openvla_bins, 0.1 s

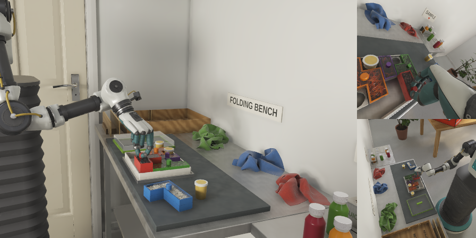R -120 110 1044, -3 98 22, 85 14 -50, 9, tips 15 34 124, 24 57 125, 6 58 125, -10 42 58, -22 41 53. Base. Camera 421, 3 -98 -21

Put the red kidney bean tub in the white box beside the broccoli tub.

128 132 129 128 128 128 0 128 128 128 128 128 128 128 128 128 128 128 128 128 128 128 128 128 128
